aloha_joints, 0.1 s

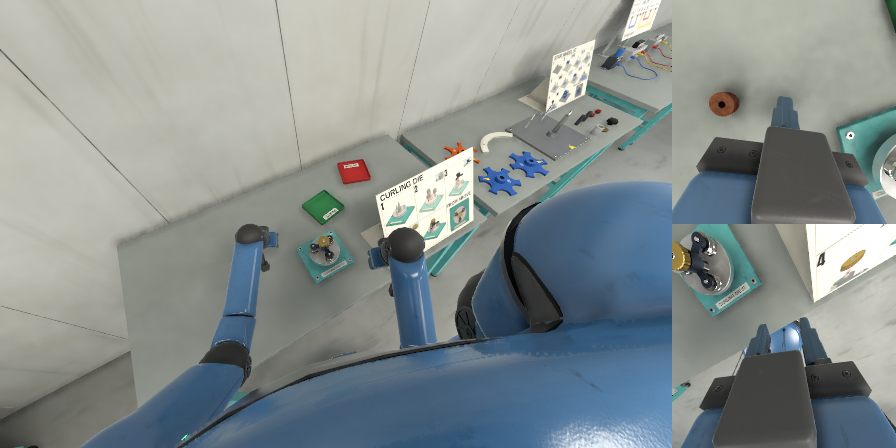R joints 12 -18 145 0 -109 0, 340 -270 159, 29 -6 -96, -20 -98 0, 44. L joints -20 19 76 0 -68 0, 616 20 26, 42 -15 -90, -34 -94 0, 0. Torso joints 765. Base. Camera 96 -28 820, 52 -22 -83, -39 -92 0
[-0.351, 0.329, 1.323, -0.001, -1.193, 0.001, 0.00, 0.205, -0.317, 2.525, -0.001, -1.907, -0.009, 0.47, 0.765, 0.000, 0.000, 0.000]

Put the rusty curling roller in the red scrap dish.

[-0.330, 0.326, 1.411, 0.001, -1.278, -0.002, 0.43, 0.203, -0.317, 2.525, -0.001, -1.907, -0.008, 0.47, 0.765, 0.000, 0.000, 0.000]
